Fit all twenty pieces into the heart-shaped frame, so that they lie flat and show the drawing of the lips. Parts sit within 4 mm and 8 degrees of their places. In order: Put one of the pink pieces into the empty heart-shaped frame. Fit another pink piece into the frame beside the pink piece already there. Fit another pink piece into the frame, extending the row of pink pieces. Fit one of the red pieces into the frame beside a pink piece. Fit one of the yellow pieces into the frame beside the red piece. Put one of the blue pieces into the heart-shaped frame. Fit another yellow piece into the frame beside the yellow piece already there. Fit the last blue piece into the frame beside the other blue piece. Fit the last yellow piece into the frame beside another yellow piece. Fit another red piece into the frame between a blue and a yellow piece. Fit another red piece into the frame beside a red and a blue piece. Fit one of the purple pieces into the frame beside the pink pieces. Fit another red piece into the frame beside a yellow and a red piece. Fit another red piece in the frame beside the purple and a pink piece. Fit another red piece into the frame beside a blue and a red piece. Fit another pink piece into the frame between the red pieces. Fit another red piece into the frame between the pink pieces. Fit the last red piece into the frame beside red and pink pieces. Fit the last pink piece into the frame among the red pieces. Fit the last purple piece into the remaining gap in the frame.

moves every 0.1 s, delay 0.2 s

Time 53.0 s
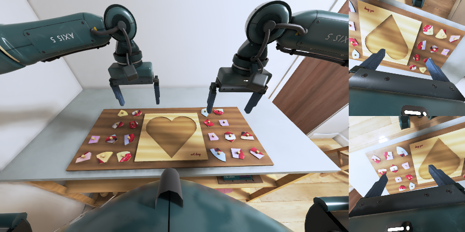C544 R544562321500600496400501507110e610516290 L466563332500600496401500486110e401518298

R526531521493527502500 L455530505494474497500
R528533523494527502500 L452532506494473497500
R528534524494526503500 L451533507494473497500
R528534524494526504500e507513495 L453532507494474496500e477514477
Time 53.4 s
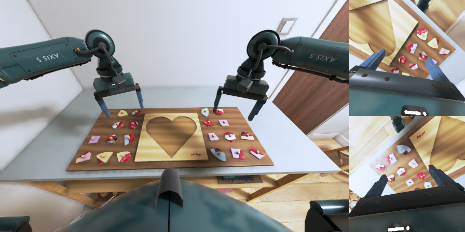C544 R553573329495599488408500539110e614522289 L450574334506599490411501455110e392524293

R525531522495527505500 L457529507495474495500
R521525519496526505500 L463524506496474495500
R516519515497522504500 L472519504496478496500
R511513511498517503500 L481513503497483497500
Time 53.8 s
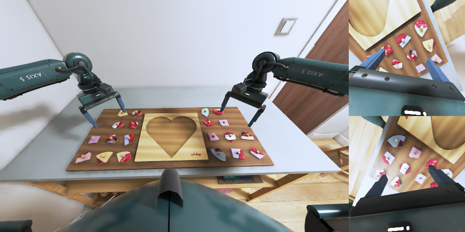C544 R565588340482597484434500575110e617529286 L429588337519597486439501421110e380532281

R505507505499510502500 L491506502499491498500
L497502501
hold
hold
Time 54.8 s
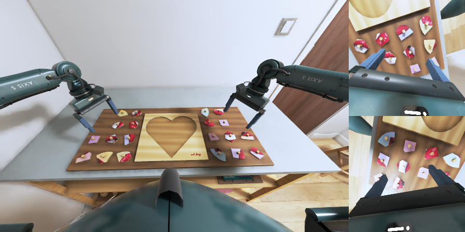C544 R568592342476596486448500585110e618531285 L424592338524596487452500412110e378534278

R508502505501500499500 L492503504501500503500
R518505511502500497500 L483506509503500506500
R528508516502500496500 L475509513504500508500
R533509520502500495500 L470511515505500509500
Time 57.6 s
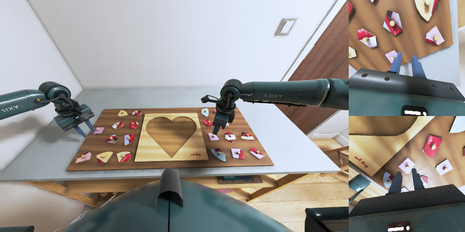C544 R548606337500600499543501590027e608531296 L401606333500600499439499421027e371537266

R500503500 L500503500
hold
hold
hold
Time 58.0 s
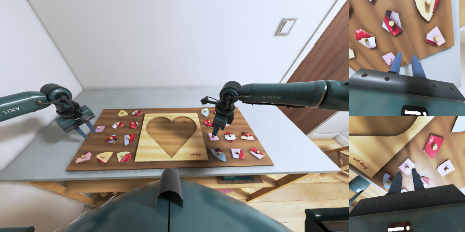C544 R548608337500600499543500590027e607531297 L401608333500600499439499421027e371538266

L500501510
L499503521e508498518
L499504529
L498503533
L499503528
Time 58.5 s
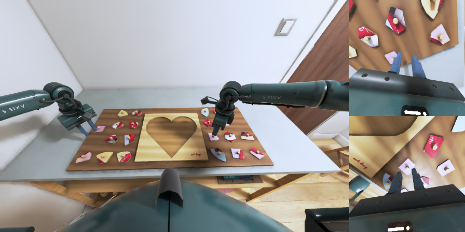C544 R548608337500600499543500590027e607531297 L401608337500600499439499421027e373537270

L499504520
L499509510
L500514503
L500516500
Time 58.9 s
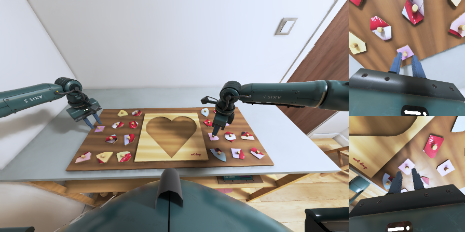C544 R548608337500600499543500590027e607531297 L400610349500600499439499421027e378538279

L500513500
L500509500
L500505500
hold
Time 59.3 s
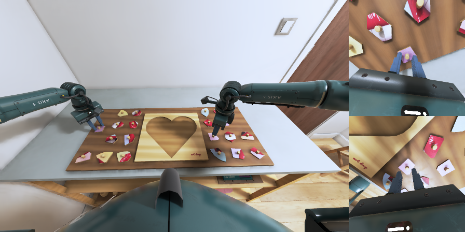C544 R548608337500600499543500590027e607531297 L400616349500600499439499421027e380541281

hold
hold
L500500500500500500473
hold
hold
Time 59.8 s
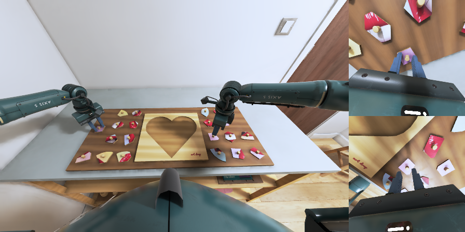C544 R548608337500600499543500590027e607531297 L400617350500600499439499421027e380541281

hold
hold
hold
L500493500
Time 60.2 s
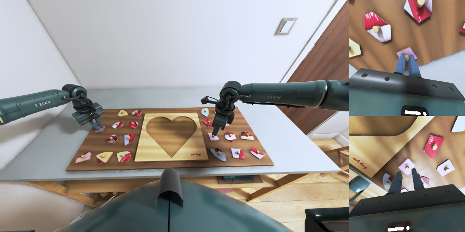C544 R548608337500600499543500590027e607531297 L400617350500600499439499421011e380541281

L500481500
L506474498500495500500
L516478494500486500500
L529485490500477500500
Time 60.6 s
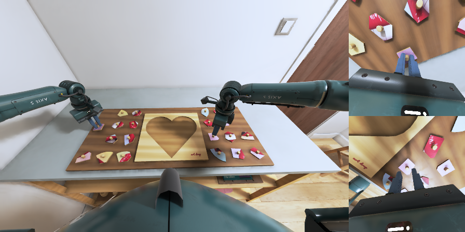C544 R548608337500600499543500590027e607531297 L400612349500600500440500420011e379540280

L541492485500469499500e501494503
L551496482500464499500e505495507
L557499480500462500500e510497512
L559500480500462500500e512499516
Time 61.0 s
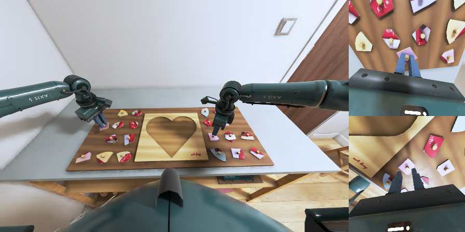C544 R548608337500600499543500590027e607531297 L414606345500600500474500403011e379537280

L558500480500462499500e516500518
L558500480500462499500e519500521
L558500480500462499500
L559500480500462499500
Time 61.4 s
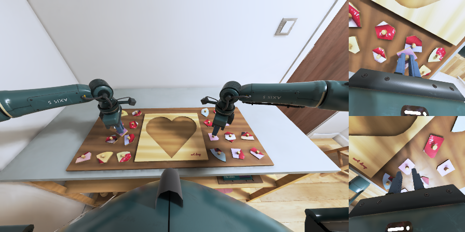C544 R548608337500600499543500590027e607531297 L440606336500600500529500404011e384536286

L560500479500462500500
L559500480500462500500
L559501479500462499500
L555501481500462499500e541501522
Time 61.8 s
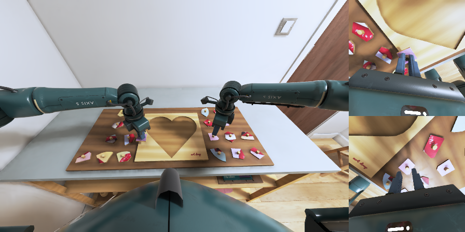C544 R548608337500600499543500590027e607531297 L469606326499600500580501440011e400537300

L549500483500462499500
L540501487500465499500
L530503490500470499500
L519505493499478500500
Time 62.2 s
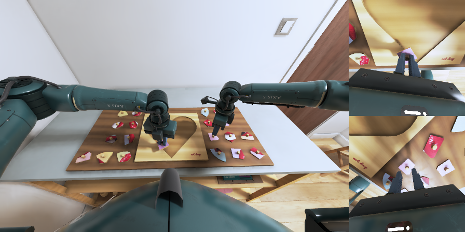C544 R548608337500600499543500590027e607531297 L488606319500600500599500484011e414538307

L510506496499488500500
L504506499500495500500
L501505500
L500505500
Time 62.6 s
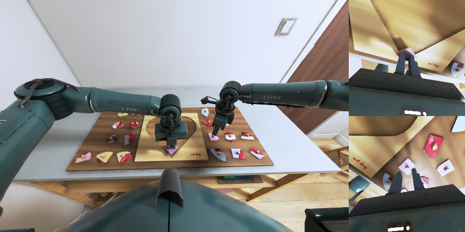C544 R548608337500600499543500590027e607531297 L496608317500600499599500511011e422540310

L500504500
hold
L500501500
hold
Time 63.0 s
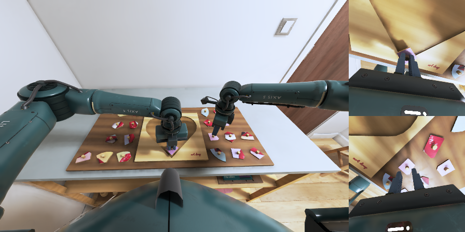C544 R548608337500600499543500590027e607531297 L496610317500600499599500512011e423542310

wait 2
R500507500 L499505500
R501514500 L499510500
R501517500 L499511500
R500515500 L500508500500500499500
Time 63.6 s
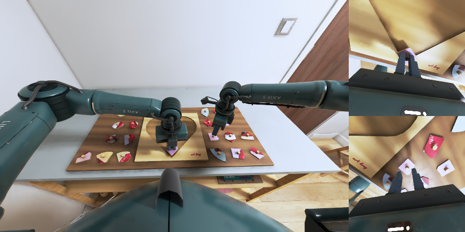C544 R548609337500600499543500590027e607532297 L496611317500600499599500512011e423542310

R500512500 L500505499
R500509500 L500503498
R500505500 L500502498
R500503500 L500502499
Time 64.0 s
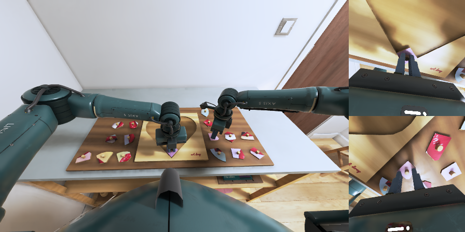C544 R548615337500600499543500590027e607535298 L496615317501600499599499512011e423544310

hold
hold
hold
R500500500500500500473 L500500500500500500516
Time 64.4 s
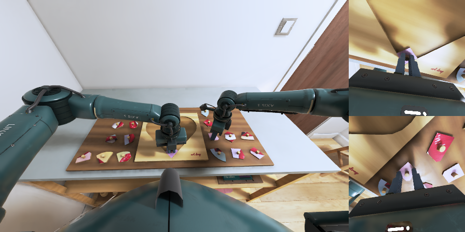C544 R548617337500600499543500590027e606536298 L496615316501600499599500512011e423545310

hold
hold
hold
hold
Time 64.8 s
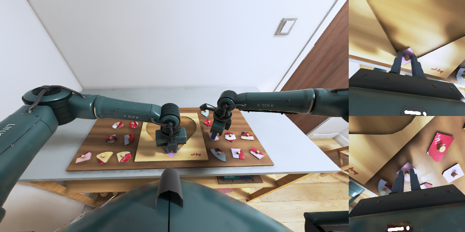C544 R548617337500600499543500590011e606536298 L496615316501600499599500512027e423545310

hold
R500493500 L500492500
R500481500 L500478500
R496475499500498500500 L494472500500503500500
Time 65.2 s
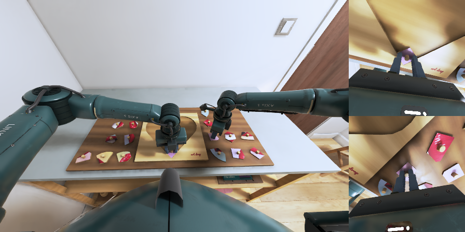C544 R548617337500600499544500590011e606536298 L496615316500600499599500512027e423545310

R490478497500496500500 L484476499500510500500
R481485496500493500500 L470484498500517501500
R474492494500491500500 L458490497500523501500
R468496493500490500500e479494515 L450496497500526500500
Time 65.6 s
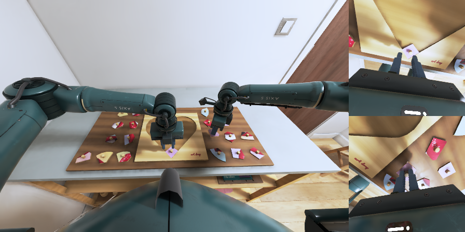C544 R545607336500600500540500592011e607532297 L491605316501600500600499502027e419539309

R465498492500489500500e477497516 L445499497500528500500
R464499492500489500500e475500516 L443500497500528500500
R464501492500490500500e475501515 L442500497500528501500
R464501492500490500500e474501514 L442500496500527501500
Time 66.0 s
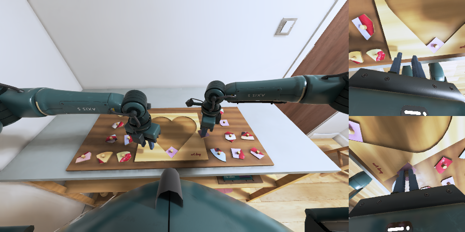C544 R530606332501600500523500597011e596531305 L466603314501600500591499459027e394536296

R464500492500489500500e473501513 L442500496500527500500
R464500492500489501500e471500512 L441500496500528500500
R464500492500490501500 L442500496500528501500
R464500492500490500500 L442500497500528501500
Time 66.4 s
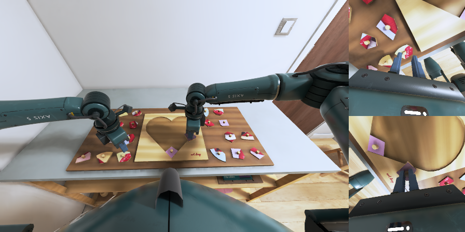C544 R514606329501600500507500600011e584531311 L441603313501600500567499426027e376535276

R464500492500489500500 L442500497500528501500
R466500492500489500500 L444501497500528501500
R470500493500490500500 L451501497499528501500
R476501494500491501500 L461502498499526500500
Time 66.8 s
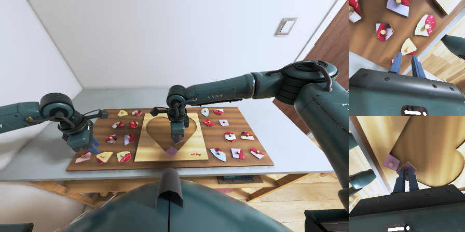C544 R499606326501600500491500600011e570532315 L416603311501600500532500405027e367536255

R482503496500492501500 L471504498500522500500
R488505497500494500500 L481505499500516501500
R494506499500497500500 L490506500500509501500
R498506500500498500500 L496507500500504500500
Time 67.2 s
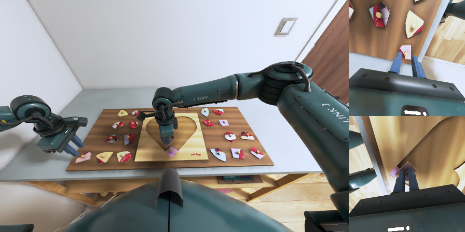C544 R491607324500600500480500598011e563533316 L403604310501600499503499400027e365537247

R500506500 L499507500
R500505500 L500506500
R500504500 L500504500
L500502500
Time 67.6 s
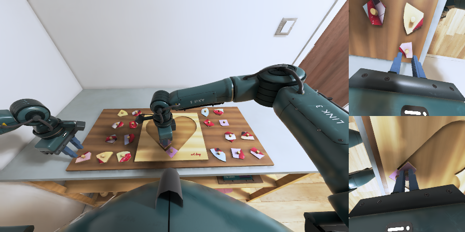C544 R490609324501600500478501597011e561534316 L401607310501600499497499400027e365537246

L500501500
hold
hold
R500506500 L501507500
R501511501501501500500 L501513500
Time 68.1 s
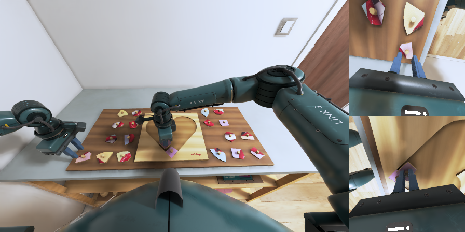C544 R490610324501600500478500598011e561535316 L401608310501600499497499400027e365537246

R501511501 L500516500
R500508500 L500515500
R500506499 L500512500
R500503498 L500509500
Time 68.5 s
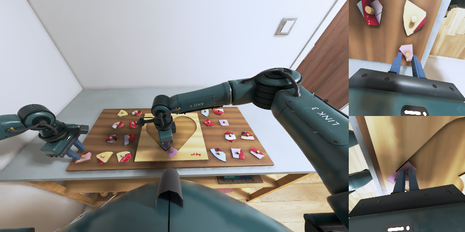C544 R490613324501600500479500598011e561536316 L401612310500600499497499400027e365538247

R500502498 L500505500
R500502499 L500503500
hold
hold
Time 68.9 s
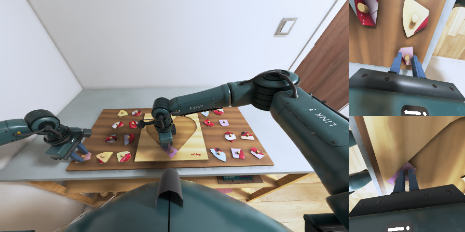C544 R490615323501600501479499598011e561537316 L401616310500600499497499400027e366539249

hold
R499501500500500500516 L500500500500500500473
hold
R500500500
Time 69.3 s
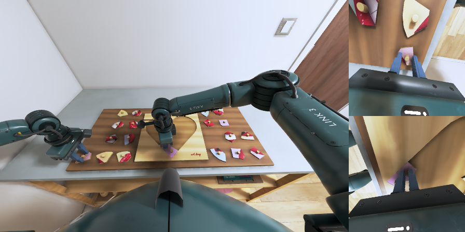C544 R490615323501600501479500598011e561538316 L401617310500600499497499400027e366539249

hold
hold
hold
R500492500 L500493500
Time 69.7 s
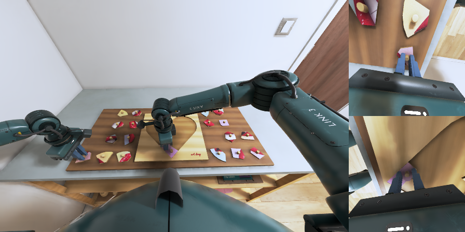C544 R490615323501600501479500598027e561538316 L401617310500600499497499400011e366539249

R500478500 L500481500
R506472501 L505475501500502501500e499494499
R518476502500499500500 L513478503500507501500e500494507
R532484505500498500500 L525485507500512500500e502496518
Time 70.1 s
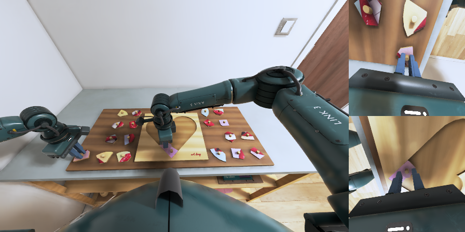C544 R490609323501600501479499598027e561535316 L402612310500600500497500400011e365538248

R544491507499497500500 L535492510500515500500e505497528
R553495508499497500500 L542496512500517500500e510497537
R559498509500497499500 L546499513500518500500e514498541
R561500509500497499500 L547500513500518500500e518499543
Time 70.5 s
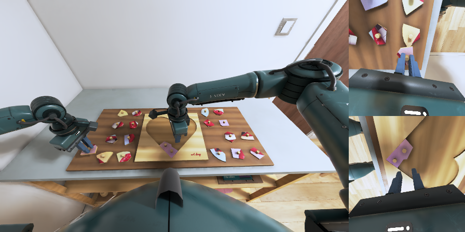C544 R508603326500600500475500597027e580530312 L416606314500600500475499403011e368536259

R561500509500498500500 L547500513500517499500e521499542
R562501510500498500500 L548500514500517499500e526498543
R562501510500497499500 L549500514500518500500e528499542
R562500509500497499500 L548500514500518500500e532499540
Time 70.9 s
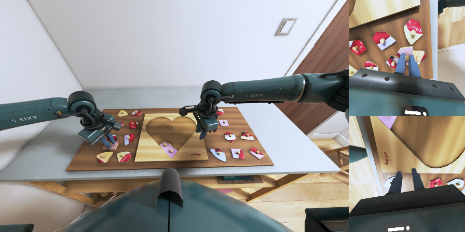C544 R532603329500600500472500596027e597530304 L434606319500600499454499411011e374536273

R562500509500497499500 L547500513500517499500
R562500509500497500500 L548499513500517499500
R562500510500498500500e525500468 L549500514500518500500
R558500509500498499500 L545501513501518500500
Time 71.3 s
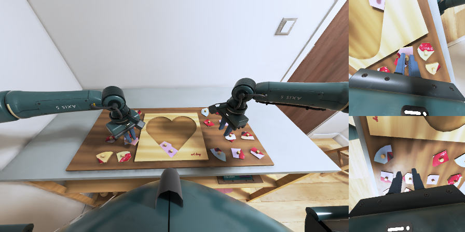C544 R559603333500600500468500595027e614530290 L455606325500600499432499427011e388535291

R553500508500497499500 L540501512501518500500
R542502505500497500500 L532501509500516499500
R531504504500498500500 L524502507500513499500
R519505503500498499500 L515504504500509500500
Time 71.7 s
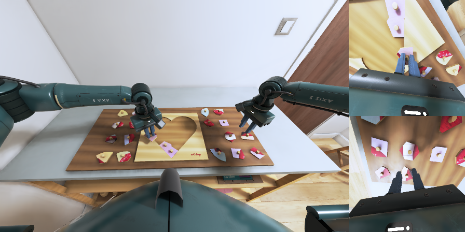C544 R583603337500600500464500593027e623531277 L474606331500600499415499448011e404536303

R510506502 L508506502500506500500
R505507501 L503507501
R502507500 L501506501
R500505500 L500504500
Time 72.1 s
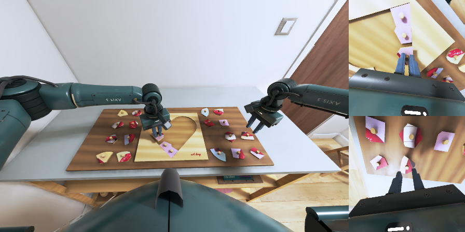C544 R590606338500600500462500592027e625533274 L480609332500600499409500459011e412538306

R499504500 L500503500
L500502500
R500501500
hold
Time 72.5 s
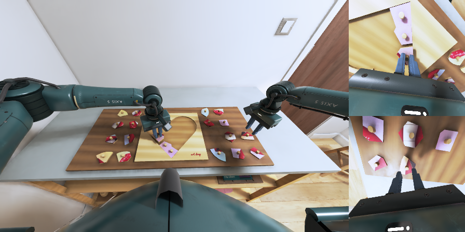C544 R590608338500600500462500592027e625534274 L480610332500600499409500459011e412539306

hold
R500507500 L500506500
R500514500499500500500 L500511500
R500516500 L500511500
R500514501 L499508500
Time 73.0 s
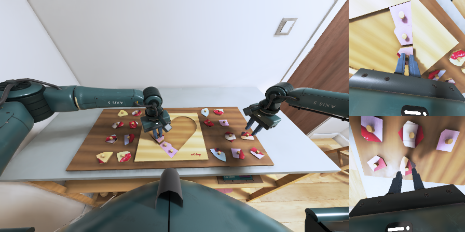C544 R590611338500600499462501592027e625534275 L480612332500600499409500459011e412540306

R500512500 L499505499
R499509500 L500504498
R500506500
R500503500 L500502499
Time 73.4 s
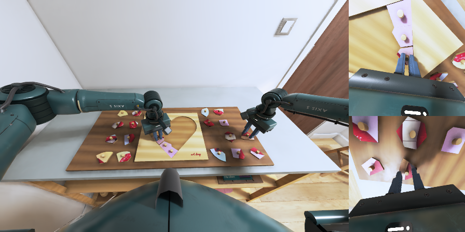C544 R590616338500600499462501592027e624536276 L480615332500600499409500459011e412541306

hold
R500500500
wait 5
L499501500
hold
hold
R500500500500500500473 L499501500500500500516
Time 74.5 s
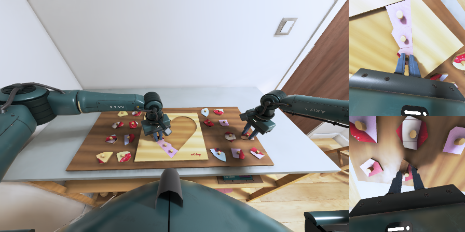C544 R590617338500600499462501592027e624536277 L480615332500600499409500459011e412542306

hold
hold
hold
hold
hold
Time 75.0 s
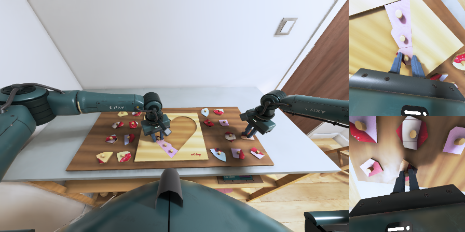C544 R590617338500600499462501592011e624536276 L479616332500600499409500459027e412542306

R500493500 L501492500
R500481500 L501478500
R493475500500502500500e500490499 L497471498
R481478501500504500500 L491474496
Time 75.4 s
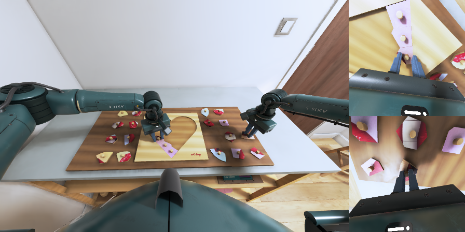C544 R590613338500600499462501593011e625535275 L480612332500600499409500459027e411540306

R467485502500507500500 L484483494
R454492502500509500500 L477491493500499501500
R444496503500510500500 L473495491
R438498503500511501500e473495534 L470498489500499500500e474496485
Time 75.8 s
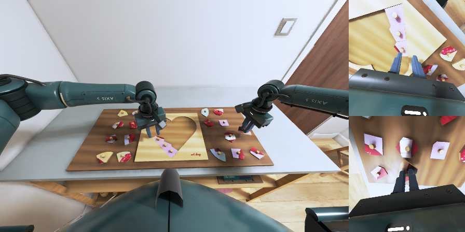C544 R577606338501600499471501596011e621533281 L473604329500600500409500458027e405536303

R436500503500511501500e468495536 L469500489e474496482
R436500503500511500500e465497535 L469501489500499500500
R436500503500511500500e460498534 L469500489500498500500
R436500503500511501500 L469500489
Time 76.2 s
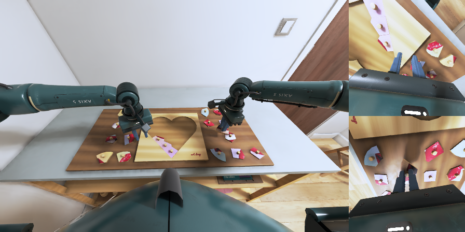C544 R550606340501600499487501599011e607531297 L460603325500600500410500457027e393534295

R435500503501511501500 L469500488
R435500503501511501500 L469500489499499500500
R436500503500511500500 L469501489
R436500503500511500500 L469501488500499500500
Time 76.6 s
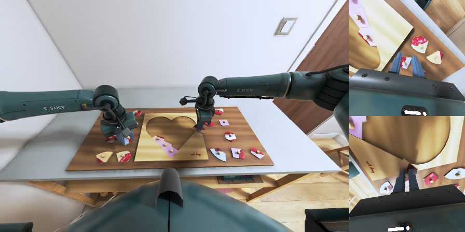C544 R522605341501600500503500600011e587531309 L447602320500600500410500455027e382534284

R435500503500511500500 L469500488500499500500
R436499503501511501500 L470500489500499500500
R440500502501511501500 L471500490500499501500e486498473
R446501502500511500500 L473501490500499501500
